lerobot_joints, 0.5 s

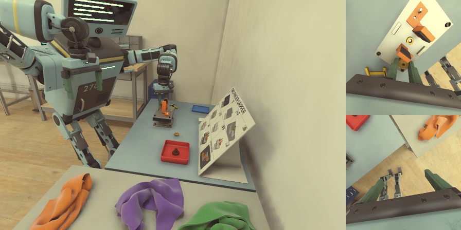R joints 11 135 34 115 133 -81 42, 408 -288 293, 0 0 -100, 0 -100 0, 110. L joints 133 42 -107 115 98 -79 30, 454 177 103, 0 0 -100, -66 -75 0, 26. Torso joints 390. Base. Camera 988 -684 531, -42 79 -45, 87 50 7
{"right_j1.pos": 11.1, "right_j2.pos": 135.0, "right_j3.pos": 34.1, "right_j4.pos": 114.8, "right_j5.pos": 132.7, "right_j6.pos": -80.7, "right_j7.pos": 41.7, "right_grip.pos": 100, "left_j1.pos": 133.5, "left_j2.pos": 42.1, "left_j3.pos": -106.8, "left_j4.pos": 115.3, "left_j5.pos": 97.7, "left_j6.pos": -79.2, "left_j7.pos": 29.8, "left_grip.pos": 23, "t1.pos": 390.0, "forward.pos": 0.0, "left.pos": 0.0, "turn_left.pos": 0.0}

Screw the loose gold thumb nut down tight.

{"right_j1.pos": 11.5, "right_j2.pos": 135.0, "right_j3.pos": 34.3, "right_j4.pos": 114.6, "right_j5.pos": 132.9, "right_j6.pos": -81.1, "right_j7.pos": 41.6, "right_grip.pos": 100, "left_j1.pos": 133.1, "left_j2.pos": 42.4, "left_j3.pos": -105.6, "left_j4.pos": 115.4, "left_j5.pos": 97.5, "left_j6.pos": -80.1, "left_j7.pos": -10.9, "left_grip.pos": 37, "t1.pos": 387.6, "forward.pos": 0.0, "left.pos": 0.0, "turn_left.pos": 0.0}
